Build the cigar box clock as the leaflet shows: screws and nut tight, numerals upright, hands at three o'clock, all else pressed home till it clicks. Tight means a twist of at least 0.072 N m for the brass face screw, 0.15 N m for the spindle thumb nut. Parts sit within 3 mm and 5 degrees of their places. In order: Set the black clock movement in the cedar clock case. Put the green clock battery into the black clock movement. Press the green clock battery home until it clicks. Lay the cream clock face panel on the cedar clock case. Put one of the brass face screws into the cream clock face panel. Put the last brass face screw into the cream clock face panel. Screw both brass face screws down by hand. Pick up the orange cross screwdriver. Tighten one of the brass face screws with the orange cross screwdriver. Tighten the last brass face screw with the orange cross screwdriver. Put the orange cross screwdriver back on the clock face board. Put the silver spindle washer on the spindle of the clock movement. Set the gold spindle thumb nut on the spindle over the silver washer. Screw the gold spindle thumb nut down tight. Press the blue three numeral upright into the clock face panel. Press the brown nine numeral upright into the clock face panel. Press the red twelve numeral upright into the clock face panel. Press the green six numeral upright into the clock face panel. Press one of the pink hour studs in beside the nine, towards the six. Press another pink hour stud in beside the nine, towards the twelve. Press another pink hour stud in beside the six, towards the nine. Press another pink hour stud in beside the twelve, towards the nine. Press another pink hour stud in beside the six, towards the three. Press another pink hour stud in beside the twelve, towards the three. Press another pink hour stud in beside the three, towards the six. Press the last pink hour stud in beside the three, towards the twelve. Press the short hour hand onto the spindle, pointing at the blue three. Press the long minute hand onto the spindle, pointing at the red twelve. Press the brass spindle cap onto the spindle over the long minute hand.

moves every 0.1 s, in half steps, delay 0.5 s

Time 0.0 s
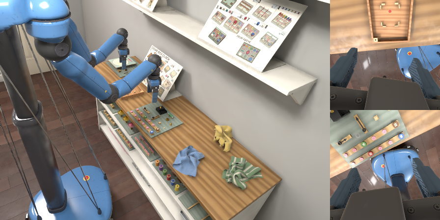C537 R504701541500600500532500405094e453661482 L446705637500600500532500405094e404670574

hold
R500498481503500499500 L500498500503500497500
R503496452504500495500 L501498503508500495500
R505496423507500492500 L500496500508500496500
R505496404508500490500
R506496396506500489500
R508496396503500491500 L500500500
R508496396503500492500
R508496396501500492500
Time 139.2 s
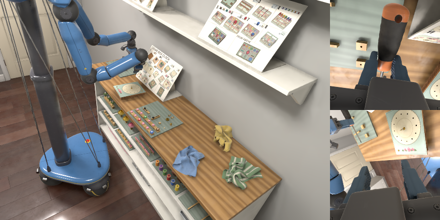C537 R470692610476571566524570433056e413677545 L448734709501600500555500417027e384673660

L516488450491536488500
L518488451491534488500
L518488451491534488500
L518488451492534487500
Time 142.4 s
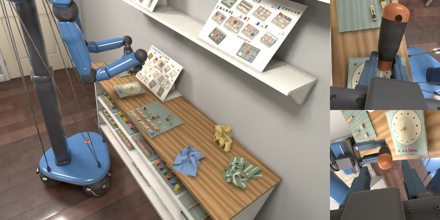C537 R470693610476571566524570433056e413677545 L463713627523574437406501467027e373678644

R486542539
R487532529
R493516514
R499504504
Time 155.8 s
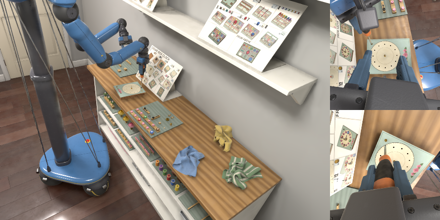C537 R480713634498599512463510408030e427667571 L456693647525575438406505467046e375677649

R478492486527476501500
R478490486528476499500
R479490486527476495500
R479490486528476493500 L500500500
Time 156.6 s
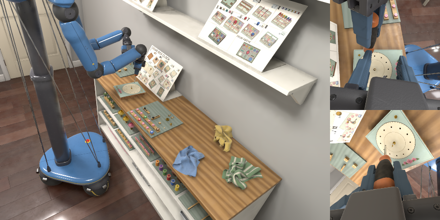C537 R471710628485587547500548412030e417675555 L460701637522575437406500467046e374677646

R483492488524482492500
R492494493515490495500
hold
hold
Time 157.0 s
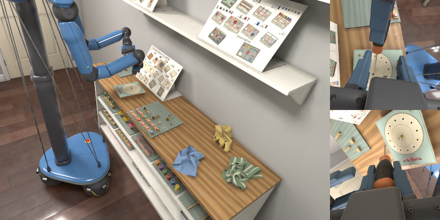C537 R466708625480576562517565426030e411677548 L460701637522575437406500467046e374677646

hold
hold
R498500499
hold
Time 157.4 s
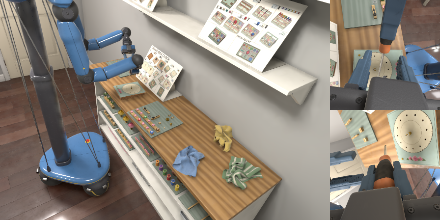C537 R465707623478570568524571434030e408677546 L460701637522575437406500467046e374677646

R498500499
hold
hold
L505516487
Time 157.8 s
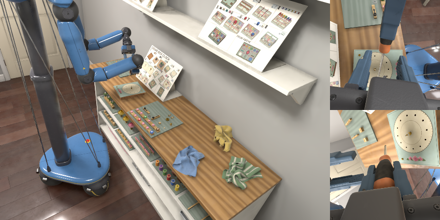C537 R465707624478570568524571434030e408677546 L460701637522575437406500467046e374677646

L508532473498498499500
L510538465
L510538465
L508532471
L507524479
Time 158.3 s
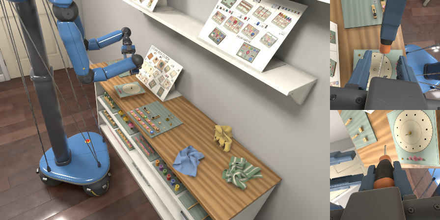C537 R464707624478570568524571434030e408677546 L460703636522575437406500467046e374677646

L504514489
L501504496
hold
L498500499500500500460
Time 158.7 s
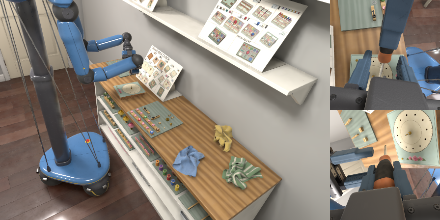C537 R464707623478570568524571434030e408677546 L462710629522574437406500467046e373677644

L498500499500500500460
L500498500500500500460
hold
L500500500
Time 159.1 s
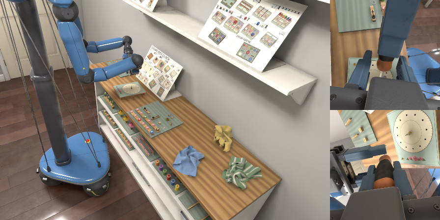C537 R464707624478570568524571434030e408677546 L463713627523574437406500466046e373678644

L500500500500500500463
hold
hold
hold
hold
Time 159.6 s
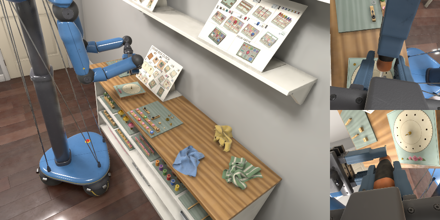C537 R464707623478570568524571434030e408677546 L463713627523574437406500466027e373678644

hold
hold
R498500499500500500526
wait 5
R503490492
R508474477
R514458461
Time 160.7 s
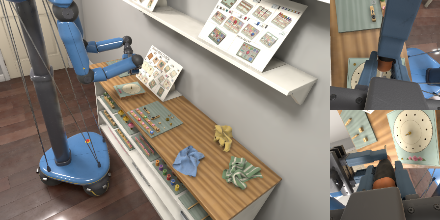C537 R464707623478570568523571434050e408677546 L463713627523574437406500466027e373678644

R517446447
R515446448
R513456458
R510470474
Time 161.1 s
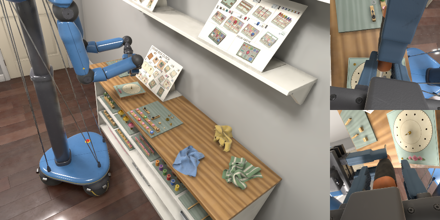C537 R465705622478570568524571434056e408677545 L463713627523574437406500466027e373678644

R502488488
hold
hold
R500500500
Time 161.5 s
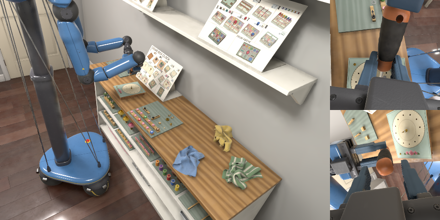C537 R468694611478570568523571434056e410677544 L463713627523574437406500466027e373678644

R500500500
R500506500 L500498500
R500512500e500512500 Le500512500
R500518500e502522501 Le502522501
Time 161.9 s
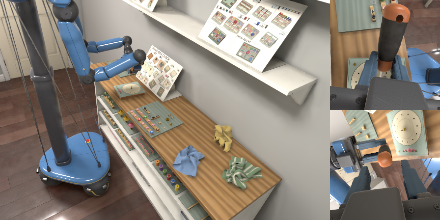C537 R469692609478570568523571434056e411677544 L463713627523574437406500466027e373678644

R500522500e502528501 Le502528501
R500528500e502530501 L500496500e504530501
R500532500e500534500 Le506534502
R500536500e500538500 Le508536503
R498538499e500540500 Le509538503
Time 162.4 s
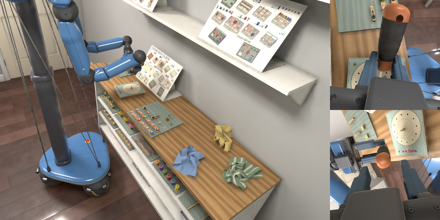C537 R469694609478570568523571434056e411680544 L463713627523574437406500466027e373680644

R498540499e500540500 Le509538503
R497548501e500540500 Le511538504
R497552503e497540501 L503484492493502495500e513538505
R495554507e497540501 Le516536504
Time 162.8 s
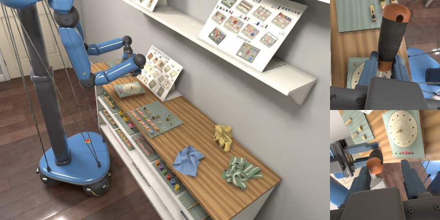C537 R469701609478570568523571434056e411687544 L463713627523574437406500466027e374687645

R491554512e497536503 Le516532504
R489550517e497530503 Le516528504
R489540519e496524505 L507488479e512522502
R488530521e498518506 Le509518499
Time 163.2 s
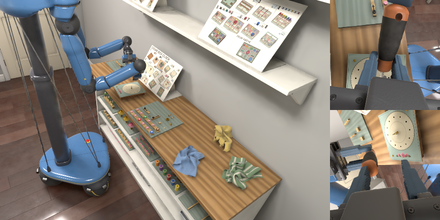C537 R470709607478568570523573436056e411696544 L462715629522577440406499465028e376696645

R488522521e499514504
L506500477
R493506514
hold
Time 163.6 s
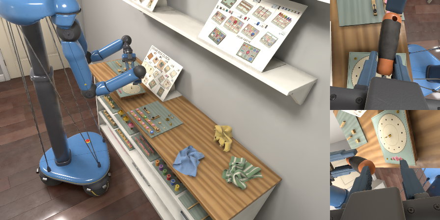C537 R470716606479569569522572435051e411703544 L462713630523576439406500465029e379702646

hold
L500504500493490502500
L495512519495478507500
L491518537500470511500
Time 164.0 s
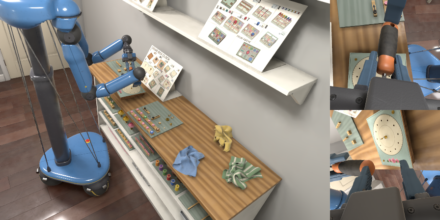C537 R470719607479570568523571434053e411705544 L462713629522577440406500465028e380704646

L485520548503466514500
L484520550505466515500
L485520548505468515500
L485520548505468517500
